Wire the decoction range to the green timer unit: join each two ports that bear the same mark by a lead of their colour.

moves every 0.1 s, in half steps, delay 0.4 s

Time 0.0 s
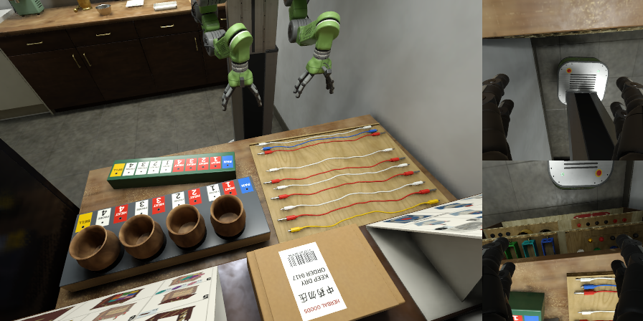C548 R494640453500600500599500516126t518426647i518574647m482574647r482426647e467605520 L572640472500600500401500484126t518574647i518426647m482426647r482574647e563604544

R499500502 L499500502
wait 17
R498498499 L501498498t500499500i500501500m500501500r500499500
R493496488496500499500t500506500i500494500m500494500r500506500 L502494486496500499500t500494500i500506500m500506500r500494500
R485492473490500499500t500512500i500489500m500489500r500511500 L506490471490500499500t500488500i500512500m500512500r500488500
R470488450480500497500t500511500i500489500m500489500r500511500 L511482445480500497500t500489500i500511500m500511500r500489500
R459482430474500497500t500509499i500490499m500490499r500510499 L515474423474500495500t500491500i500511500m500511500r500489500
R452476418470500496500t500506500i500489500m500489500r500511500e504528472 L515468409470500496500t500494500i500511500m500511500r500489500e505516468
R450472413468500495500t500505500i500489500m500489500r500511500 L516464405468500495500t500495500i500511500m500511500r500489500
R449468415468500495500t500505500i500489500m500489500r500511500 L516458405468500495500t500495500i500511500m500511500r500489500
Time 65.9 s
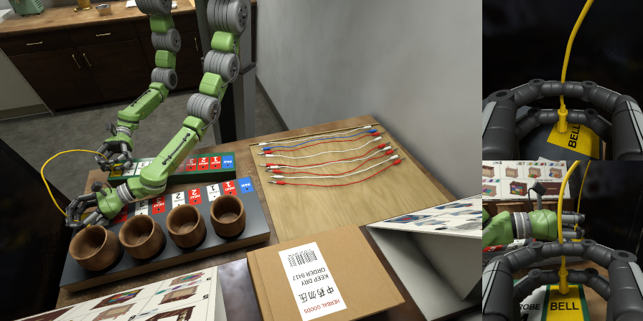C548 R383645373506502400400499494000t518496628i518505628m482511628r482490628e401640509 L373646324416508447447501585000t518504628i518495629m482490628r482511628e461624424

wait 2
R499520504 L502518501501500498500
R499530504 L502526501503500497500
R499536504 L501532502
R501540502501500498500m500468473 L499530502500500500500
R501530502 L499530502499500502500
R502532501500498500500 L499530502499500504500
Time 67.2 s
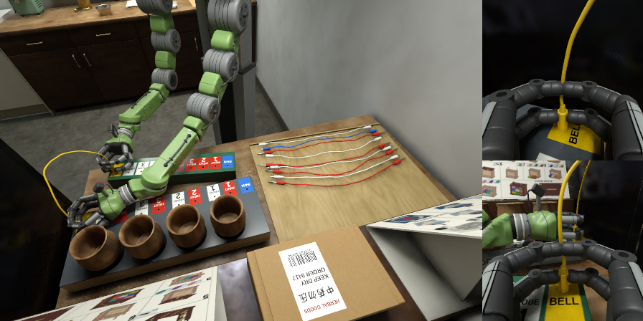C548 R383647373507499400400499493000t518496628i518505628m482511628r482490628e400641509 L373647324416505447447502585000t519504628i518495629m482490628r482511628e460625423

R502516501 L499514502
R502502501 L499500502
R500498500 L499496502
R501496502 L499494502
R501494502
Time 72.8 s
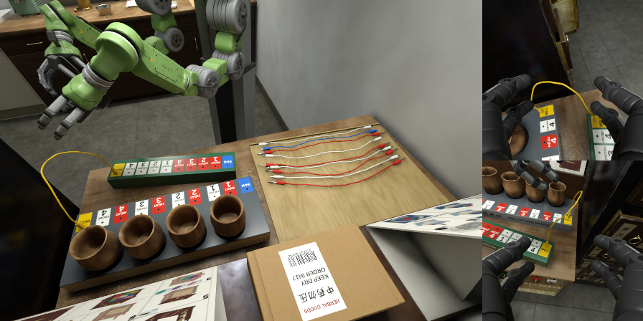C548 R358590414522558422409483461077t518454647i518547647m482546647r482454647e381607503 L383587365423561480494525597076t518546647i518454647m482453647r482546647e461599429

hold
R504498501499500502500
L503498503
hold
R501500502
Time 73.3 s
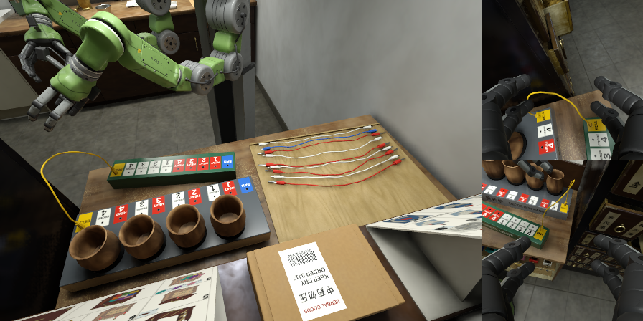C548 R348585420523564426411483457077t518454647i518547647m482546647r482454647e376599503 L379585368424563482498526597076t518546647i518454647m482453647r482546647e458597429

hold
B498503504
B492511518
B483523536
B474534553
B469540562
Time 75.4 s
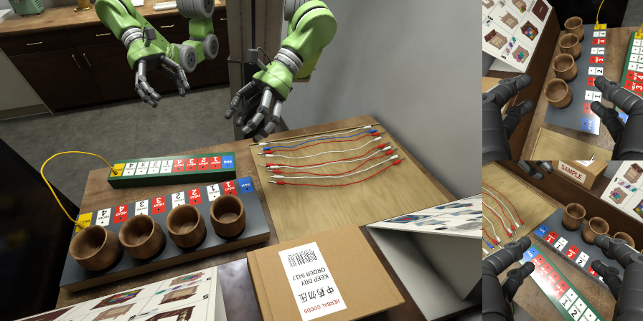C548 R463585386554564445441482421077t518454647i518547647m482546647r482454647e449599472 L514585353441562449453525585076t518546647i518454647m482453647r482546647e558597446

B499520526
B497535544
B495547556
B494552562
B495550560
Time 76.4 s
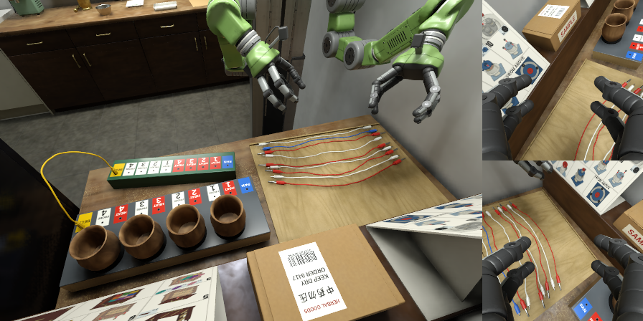C548 R541585381567564463467481407077t518454647i518547647m482546647r482454647e501599459 L599586365458562434430524567076t518546647i518454647m482453647r482546647e613596465

hold
hold
R513496506
hold
hold
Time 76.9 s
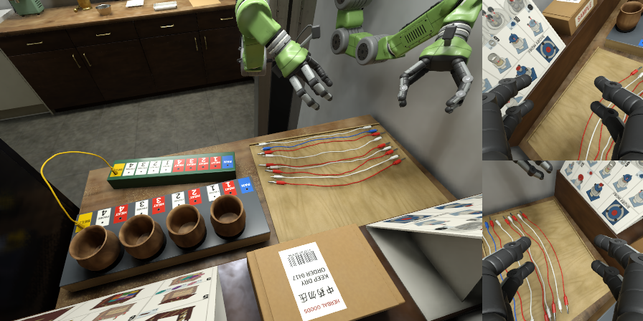C548 R547585381570563466471482406077t518454647i518547647m482546647r482454647e506599458 L606585368462563432428525564076t518546647i518454647m482453647r482546647e617596468

hold
hold
hold
R497512503501498504500 L504512507503502497500
R495528505501496511500 L510530515506506493500
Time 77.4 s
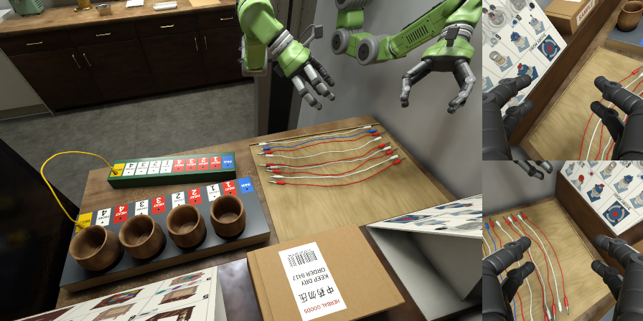C548 R550585382569564466471482406077t518454647i518547647m482546647r482454647e507599458 L609585369462562432427525564076t518546647i518454647m482453647r482546647e618596468

R490552506503492518500 L514552525512510487500
R484572506504490524500 L517570534516514482500
R476586506506488529500 L520584539519516476500
R472590504506488531500 L524590540522516475500
R468588503505488533500 L528588541524518475500
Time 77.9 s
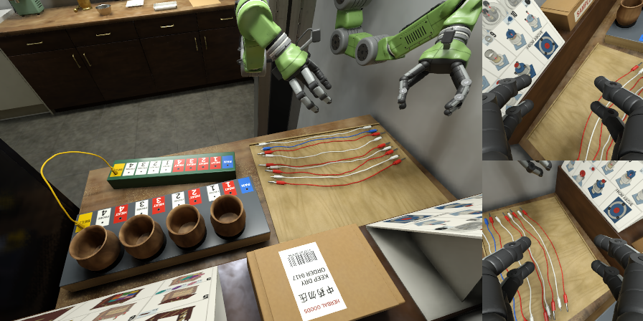C548 R548589382567567468474481405077t518454647i518547647m482546647r482454647e507600459 L609590370462566435430525567076t518546647i518454647m482453647r482546647e618598469

R466584503505488533500 L533586545524518475500
R463582504507488533500 L537582546522518475500
R462578504505488533500e506506502 L539580546522518475500
R460576501505486533500e506500502 L541574545524516475500e502522501
R458572501506486531500e505504497 L544572544524516475500e502522501
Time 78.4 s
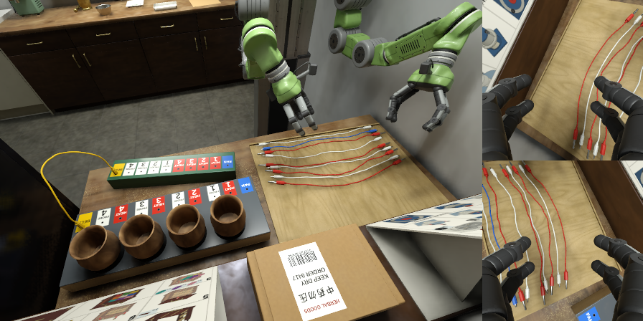C548 R540612383550584478489481402077t518454647i518547647m482546647r482454647e508604460 L615612381469583454446525581076t518546647i518454647m482453647r482546647e617602473

R456570500506488531500e506510493 L548570543522518475500
R453564497505488533500 L548564543522518475500
R455558496505488533500 L546558542521516477500
R459550497504490528500 L545552540521516477500
R467538499504492522500 L537540531516512482500e499508502
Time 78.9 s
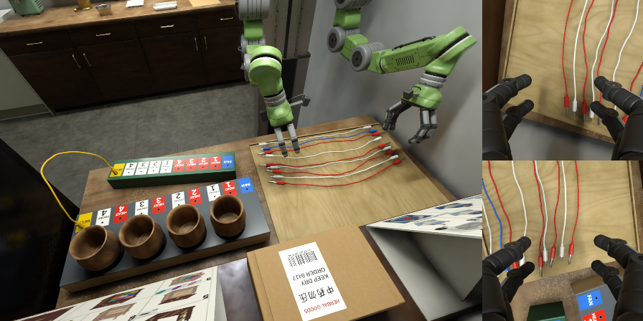C548 R529633383526596488506486401077t518454647i518547647m482546647r482454647e510606460 L627633393484596475465518592076t518546647i518454647m482453647r482546647e617607475

R477524500502494515500 L524524519510508488500e499500504
R489510501 L511510511
hold
R499498502 L499498502501500498500
hold
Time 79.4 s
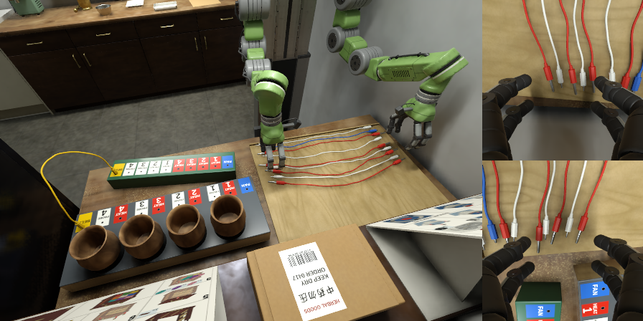C548 R519647382504600494518494402077t518454647i518547647m482546647r482454647e511610458 L638647402499600493480507598076t518546647i518454647m482453647r482546647e617610477

hold
hold
hold
R501498502 L501498502
hold
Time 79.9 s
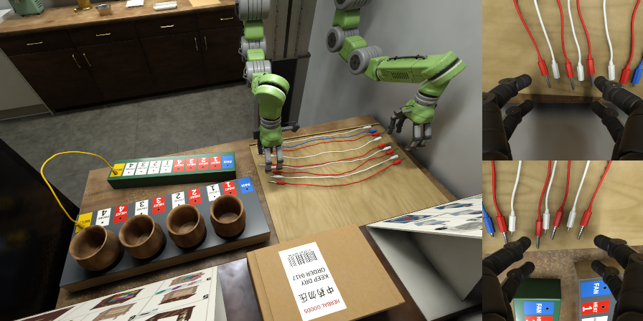C548 R518648382502600494519494402077t518454647i518547647m482546647r482454647e511611458 L639648403501600494482506598076t518546647i518454647m482453647r482546647e617610477

R501500502 L501498502
hold
hold
hold
R516514509512500503500 L492514508512498503500
R531532517523498507500 L484534512522498504500
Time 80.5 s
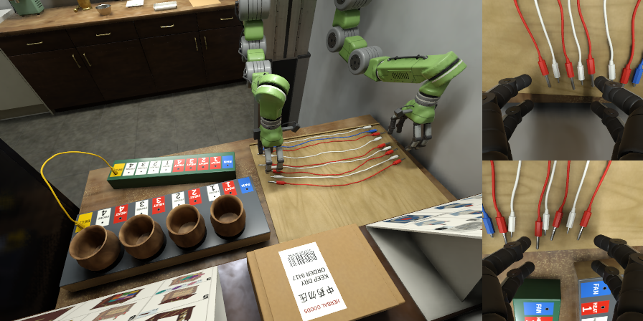C548 R518648382502600494519494402077t518454647i518547647m482546647r482454647e511611458 L640648403501600494482506598076t518546647i518454647m482453647r482546647e617610477

R536544519527498508500 L482546514527500506500
R532548517526500505500 L482552512526500505500
R520546512516500502500 L489548509515500504500
R507540506506500502500e504496495 L494540507
R499526504 L498526506
R499516504 L499516504
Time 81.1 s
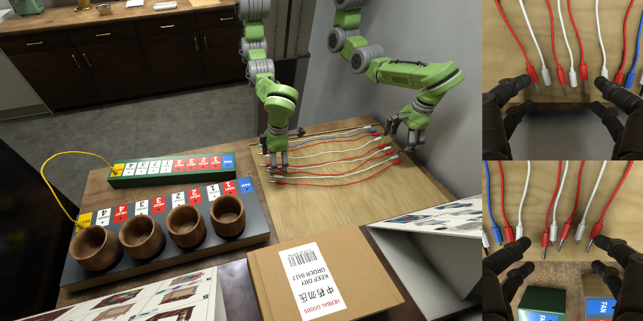C548 R524655385498600509519510402077t518454647i518547647m482546647r482454647e515608453 L637655405498600510481490598076t518546647i518454647m482453647r482546647e617607472

R502510494 L502508494
R503502480 L503502482
R506500473 L504502470
R507500469 L505502466
R507498467 L505502466m500495500
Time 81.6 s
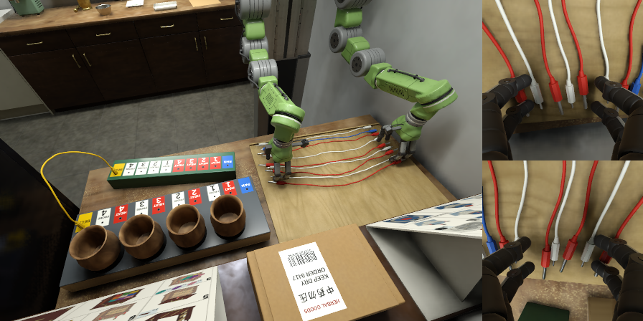C548 R525664386496599515519515403077t518454647i518547647m482546647r482454647e515608452 L636664406497599514481486597076t518546647i518454647m482455647r482546647e617610471

R505498466 L507498469500500500500m500496500
R505498468 L507498469
R507498469 L505496468
R506498471 L504496470
R505496474 L503496474
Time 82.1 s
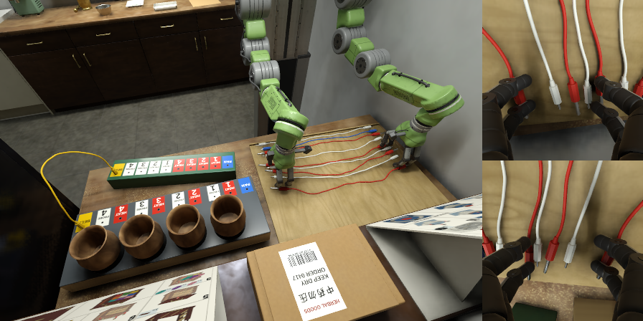C548 R527664378496599515519515403077t518454647i518547647m482546647r482454647e517605444 L637664398497599514481485597076t518546647i518454647m482456647r482546647e619607463

R502494484 L502494484m500501500
R501486496 L501486498
R499472510 L499472510
R496462522 L498462522
R489472547 L493472546
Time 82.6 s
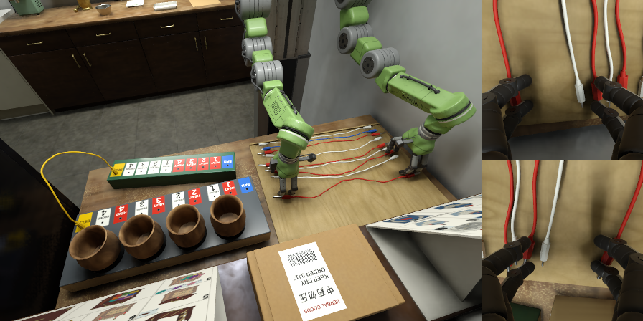C548 R529664369496599515519515403077t518454647i518547647m482546647r482454647e518601437 L639664390497599515481485597076t518546647i518454647m482453647r482546647e621603456

R484488570 L491490570
R483498582 L489498584
R484500581 L489500582
R488510565e492528552 L492510566
R491522545e495530534 L495522546e492516535
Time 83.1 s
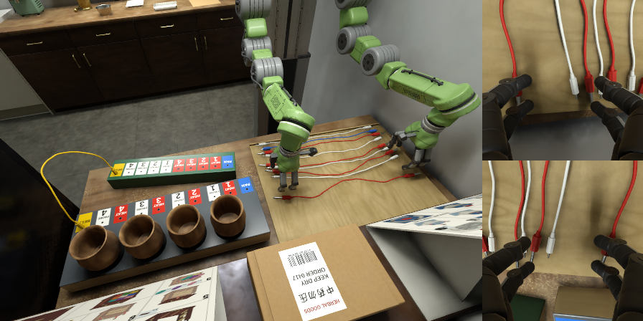C548 R527658375497599514519514403077t518454647i518547647m482546647r482454647e516602445 L638658396497599514481486597076t518546647i518454647m482454647r482546647e619604464

R496530522e498522516 L498530522e495512517
R498528506 L498528506
R501518498 L499518498
R500506494 L502504494
R502502484m500503500 L502502484
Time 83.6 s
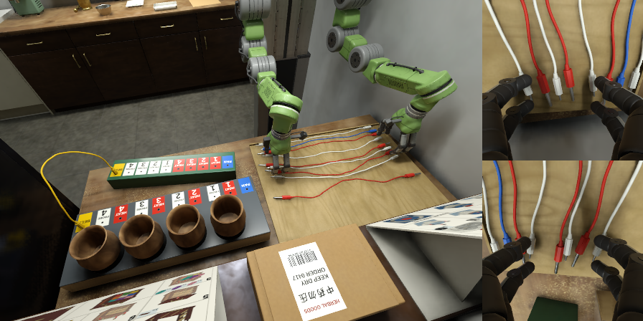C548 R524660392497599514519514403077t518454647i518547647m482546647r482454647e514608458 L636660412497599514481486597076t518546647i518454647m482454647r482546647e616608477

R506502473m500505500 L504500472m500498500
R507504467m500507500 L506500464
R505504466 L505502466m500497500
R505504476m500509501 L505500476
R503502488m500512501 L501496488i500497500m500497500
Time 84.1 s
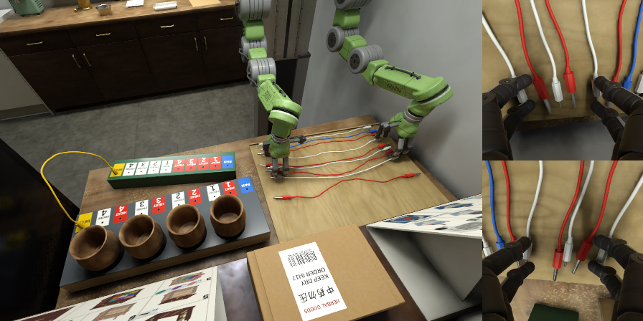C548 R525663389496599514519514403077t518454647i518546647m482541646r482454647e515608455 L636664410497599514481486597075t518546647i518455647m482456647r482546647e617608474

R503488497m500514501 L501480496i500496500
R502468494499500498500i500503500m500516501 L502462494496500499500i500496500
R496454472488500497500i500501500m500512500 L510452474488500497500i500498500m500499500
R492452448478500496500m500499500 L515452454478500496500i500501500m500501500
R491458437474498495500m500494500 L518456445474500495500i500501500
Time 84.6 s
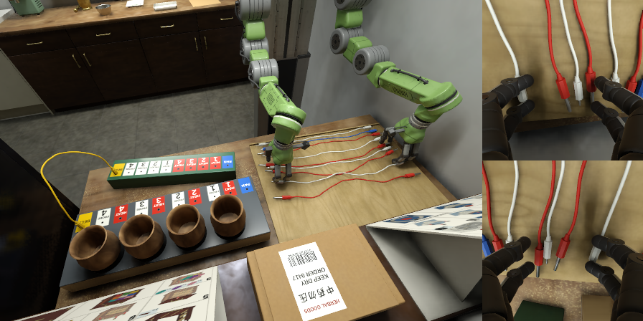C548 R526662383496599514519514403075t518454647i518545647m482540646r482454647e516606450 L638663404497599514481485597074t518546647i518456647m482454647r482546647e619606469

R492464442476498495500 L517464449476500495500
R493478465484500498500m500496500 L511478468484500498500
L505492489
L499498502498500499500
R501498504500500500500
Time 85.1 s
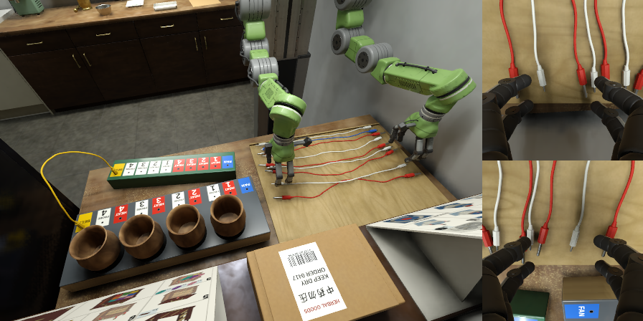C548 R525652371500600500520500402076t518454647i518546647m482549647r482454647e515603446 L641652393500600500481500598076t518546647i518454647m482453647r482546647e620603466

hold
R499498502
L499502502502500501500
L495512503510500501500
L490522506520500503500
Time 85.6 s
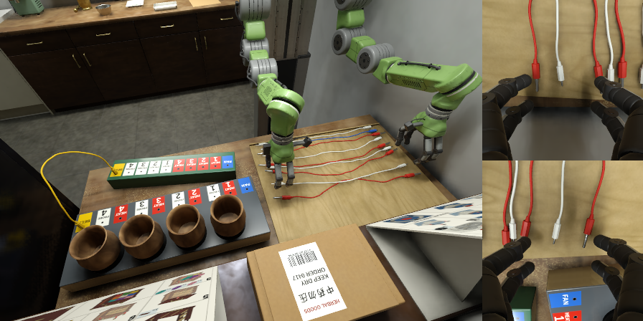C548 R524650368500600495519495402076t518454647i518546647m482546647r482454647e514604446 L642650390501600495481505598076t518546647i518454647m482454647r482546647e620603466

L486532506526500505500
L488536507526500505500e503482459
L492538506516500502500
L496534505
L499528504
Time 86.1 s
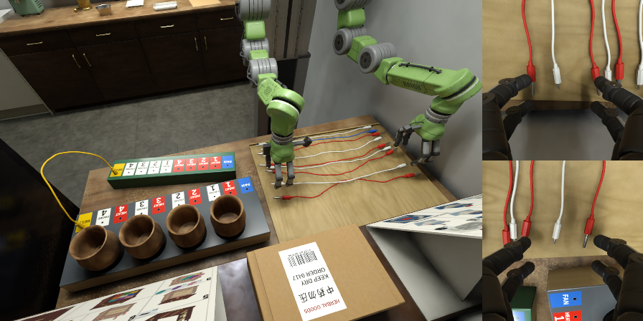C548 R524650368500600495519495402076t518454647i518546647m482546647r482454647e514603446 L641654391499600505481495598076t518546647i518454647m482454647r482546647e621600461

L499520504
L501510498
L501502490
L503498480
L505500476
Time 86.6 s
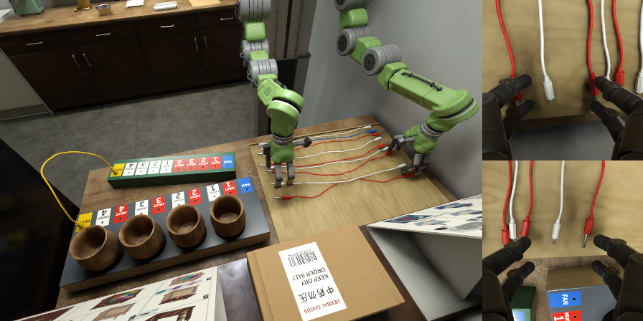C548 R524650368500600495519495402076t518454647i518546647m482546647r482454647e514604446 L639663392497599515481485597076t518546647i518454647m482454647r482546647e621602458

L503498482
L500494492i500499500
L500480500
L501466504498500499500
L504454507488500497500
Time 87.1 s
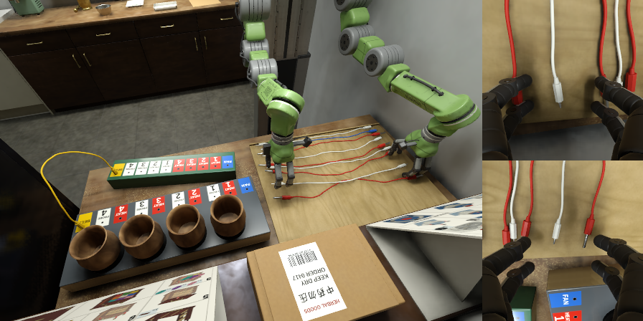C548 R524650368500600495519495402076t518454647i518546647m482546647r482454647e514604446 L640664387497599515481485597075t518546647i518455647m482454647r482546647e622599453

L505452512480500497500
L508454517474500495500
L508462517476500495500
L505478512484500498500
hold
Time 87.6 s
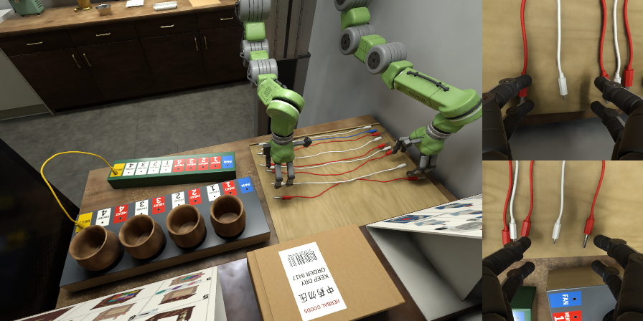C548 R524650368500600495519495402076t518454647i518546647m482546647r482454647e514604446 L641657387499600509481491598076t518546647i518454647m482454647r482546647e621599458

hold
hold
hold
hold
hold
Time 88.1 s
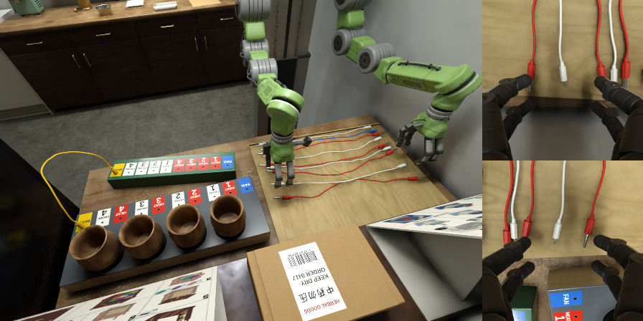C548 R524650368500600495519495402076t518454647i518546647m482546647r482454647e514604446 L642651389501600494481506598076t518546647i518454647m482454647r482546647e620603465

L499498504
L499498504
hold
hold
hold
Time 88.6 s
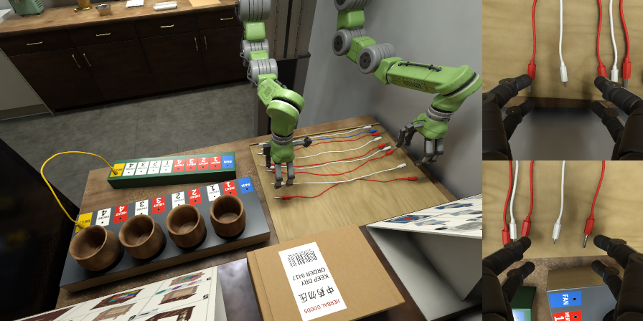C548 R524650368500600495519495402076t518454647i518546647m482546647r482454647e514604446 L642651389501600495481505598076t518546647i518454647m482454647r482546647e620603465

R501500504t500504497i500495496m500495496r500505496 L499500502t500495496i500506495m500506495r500495496
R503504505500502500500t500509491i500489488m500489488r500511488 L498502501500498500500t500490491i500511488m500511488r500489489
R505506504500504500500t500511487i500487485m500487485r500513485 L496506501t500488487i500513485m500513485r500487485
R507508504501506498500t500512487i500489488m500489488r500511488 L494508500502496501500t500489488i500511489m500511489r500489488
R507508504502506499500t500509492i500490494m500490494r500511494 L492508500502496501500t500492493i500510495m500510495r500490494
R507510504502506501500i500490498m500490498r500510498 L492508498500496500500i500510498m500510498r500490498
R508508502500506500500t500503499i500488500m500488500r500512500 L494508500500496500500t500497499i500512499m500512499r500488499
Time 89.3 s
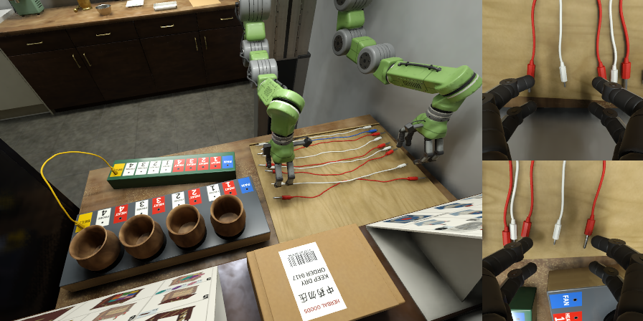C548 R525651368500600495518495402060t518461641i518537639m482537639r482463639e515604446 L642651388501600495480505598058t518538640i518464639m482464639r482537640e620603465

R507508504500506500500t500504500i500490500m500490500r500507500 L494508500502496501500t500496500i500505500m500505500r500493500
R507506504500506500500t500505500i500495500m500495500r500505500 L494508500502496501500t500494500i500505500m500505500r500495500
R507508504502506501500t500507500i500497500m500497500r500504500 L494508500t500494500i500504500m500504500r500496500
R507508504502506501500 L494508500500496500500
R507508504500506500500t500504500 L492508498500496500500t500496500i500502500m500502500
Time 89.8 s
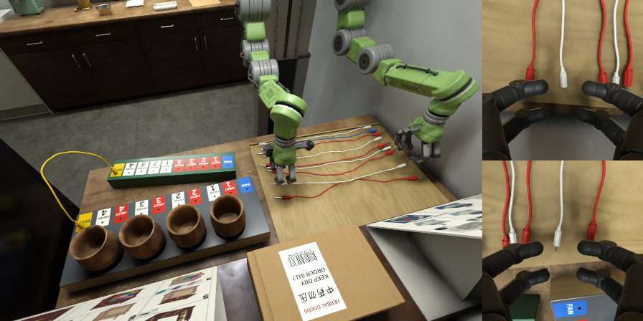C548 R527654368500600496513496401032t518473630i518520631m482520631r482479631e515605446 L640654388501600496477504597031t518527631i518480630m482480630r482521630e619603464

R507510504501506498500t500504500 L492508498500496500500t500495500
R507510504501506498500t500501499i500498499m500498499r500502499 L494508500502496501500t500498500
R505508504500506500500t500505497i500491496m500491496r500508496 L494508500t500498498i500505498m500505498r500495498
R507508504502506501500t500501499i500498499m500498499r500501499 L494508500500496500500t500498500i500500501m500500501r500500501
R507508504502506501500t500501501i500502501m500502501r500497501 L494508500500496500500i500499500m500499500r500501500
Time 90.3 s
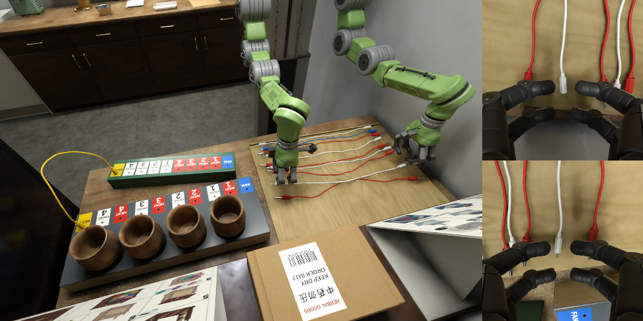C548 R529656369500600497508497400019t518481631i518516631m482516631r482484631e516605446 L639656387501600497473503596019t518520631i518484630m482484630r482516630e619604463

R507508504500506500500t500500502 L494508500502496501500i500498501m500498501r500502501
R507508504500506500500 L492508498
R507508504500506500500r500499501 L492508500500496500500
R507508504500506500500 L494508500500496500500
R507510504502506499500 L494508500500496500500
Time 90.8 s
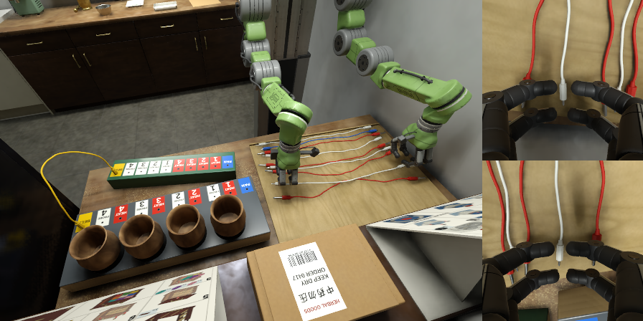C548 R531659369500600499502499400014t518484630i518514630m482514630r482486630e517606446 L637659386501600499470501595014t518516631i518485630m482485630r482515630e618604462

R507510504502506499500 L494508500500496500500
R506510502 L494512500
R505520504500504500500 L496520501502498501500
R503528503 L498528501
R501532502 L498532501
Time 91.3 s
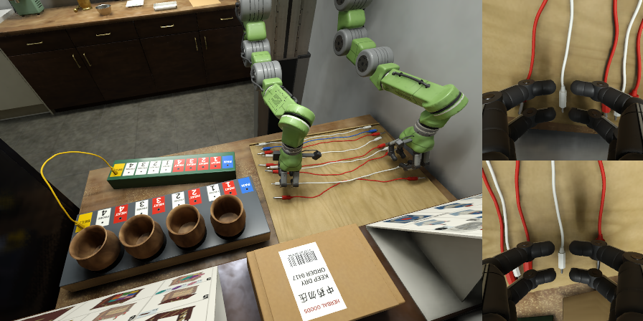C548 R533662370500600500496500400015t518484631i518515630m482515630r482484631e518606446 L635662386500600499467501594015t518516631i518485631m482485631r482515631e618604461

R499528502 L499528502
R499520502 L499520502
R499512504 L499512502
hold
hold
